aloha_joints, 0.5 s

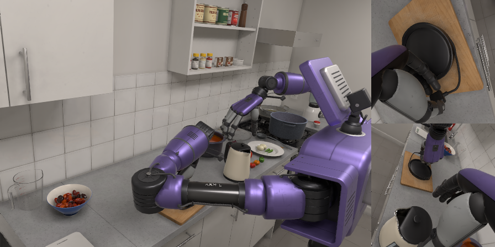R joints 127 55 -109 116 120 -54 -16, 615 -220 275, 0 0 -100, 33 95 0, 166, tips 26 -14 217, 37 177 219, 7 178 220, -22 179 213, -48 176 183. L joints 84 39 -79 118 65 -109 5, 638 342 91, -1 77 -64, -49 55 67, 30, tips 26 -54 217, 37 -109 219, 8 -111 219, -22 -105 213, -48 -108 191. Torso joints 467. Camera -146 1219 875, 60 -72 -34, -74 -66 10
[1.469, 0.688, -1.384, 2.056, 1.129, -1.908, 0.079, 0.18, 0.026, -0.054, 0.217, 0.037, -0.109, 0.219, 0.008, -0.111, 0.219, -0.022, -0.105, 0.213, -0.048, -0.108, 0.191, 2.213, 0.961, -1.895, 2.028, 2.100, -0.950, -0.277, 0.99, 0.026, -0.014, 0.217, 0.037, 0.177, 0.219, 0.007, 0.178, 0.220, -0.022, 0.179, 0.213, -0.048, 0.176, 0.183, 0.467]

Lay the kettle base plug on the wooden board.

[1.464, 0.881, -1.309, 2.074, 1.329, -1.589, -0.143, 0.09, 0.027, -0.069, 0.213, 0.037, -0.099, 0.216, 0.007, -0.107, 0.218, -0.022, -0.105, 0.213, -0.048, -0.108, 0.191, 2.212, 0.962, -1.897, 2.029, 2.098, -0.948, -0.278, 0.98, 0.026, -0.014, 0.217, 0.037, 0.178, 0.219, 0.007, 0.178, 0.220, -0.022, 0.179, 0.213, -0.049, 0.177, 0.182, 0.468]
